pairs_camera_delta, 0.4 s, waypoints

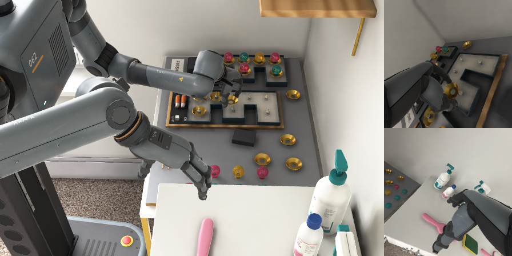R -35 91 870, 1 70 71, 99 10 -11, 96, tips 17 -13 122, 29 106 123, 6 107 125, -18 107 121. L 121 -97 1474, 2 70 72, -55 61 -57, 27, tips 17 -16 124, 26 -74 125, 6 -44 73, -13 -40 65. Camera 1850, -3 -70 -72

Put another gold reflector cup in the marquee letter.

R: position x=+0 y=+0 z=+0 thumb thumb_x=+0 thumb_y=+0 thumb_z=+0 index index_x=+0 index_y=+0 index_z=+0 middle middle_x=+0 middle_y=+0 middle_z=+0 ring ring_x=+0 ring_y=+0 ring_z=+0 | L: position x=+9 y=+18 z=+3 grip=-3 thumb thumb_x=+0 thumb_y=-2 thumb_z=+0 index index_x=+0 index_y=+1 index_z=-1 middle middle_x=+0 middle_y=+0 middle_z=+1 ring ring_x=+0 ring_y=+0 ring_z=+1
